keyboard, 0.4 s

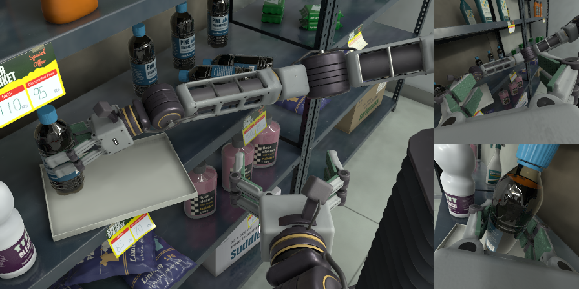R -318 586 652, -91 26 -34, -35 0 94, 60. L 96 422 446, 3 7 100, 100 -6 -2, 112. Camera 698, 0 65 76, 100 0 0

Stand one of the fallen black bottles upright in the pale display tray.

R> f3 x5
